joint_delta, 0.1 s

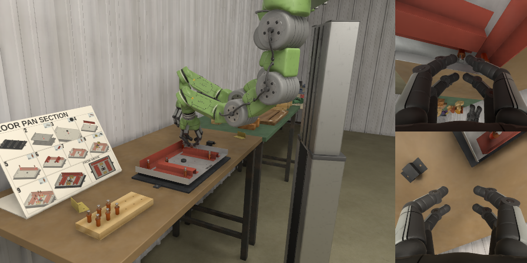R joints 20 -7 45 76 117 151 59, 464 -335 970, 0 0 -100, 78 62 0, 42, tips 19 -29 147, 18 29 146, -18 29 147, -18 -29 147. L joints -41 1 42 57 52 -103 -111, 405 -204 923, -5 -41 -91, 100 -9 -2, 13, tips 19 14 146, 18 -15 146, -18 -10 145, -18 11 145. Torso joints 822. Base. Camera 212 1151 1352, 12 -96 -27, -99 -13 2

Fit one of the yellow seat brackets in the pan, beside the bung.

R500500500500500500500499i500500500m500500500r500500500 L499500499500499502499501t500500500i500500500m500497501r500503501 B500500500
